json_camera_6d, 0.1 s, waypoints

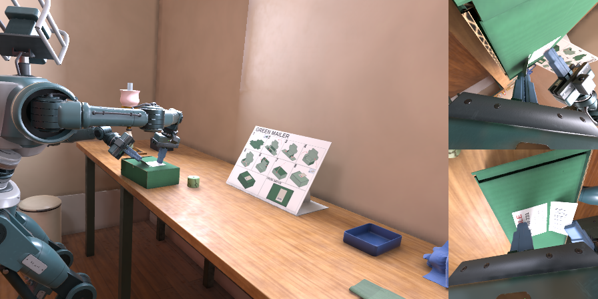R -286 48 1500, -34 90 27, -72 -7 -69, 0. L -370 37 1452, 81 55 -22, 59 -75 30, 0. Base. Camera 1226, 8 -98 -19
{"right": {"position": [-0.286, 0.048, 1.500], "rotation": [0.607, 0.427, -0.670, -0.718, -0.067, -0.693], "gripper": 0.000}, "left": {"position": [-0.370, 0.037, 1.452], "rotation": [0.000, 0.370, 0.929, 0.588, -0.752, 0.299], "gripper": 0.000}, "base": [0.000, 0.000, 0.000]}

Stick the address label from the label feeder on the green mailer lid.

{"right": {"position": [-0.283, 0.051, 1.501], "rotation": [0.607, 0.425, -0.672, -0.720, -0.063, -0.691], "gripper": 0.000}, "left": {"position": [-0.370, 0.037, 1.452], "rotation": [0.001, 0.382, 0.924, 0.596, -0.743, 0.306], "gripper": 0.015}, "base": [0.000, 0.000, 0.000]}
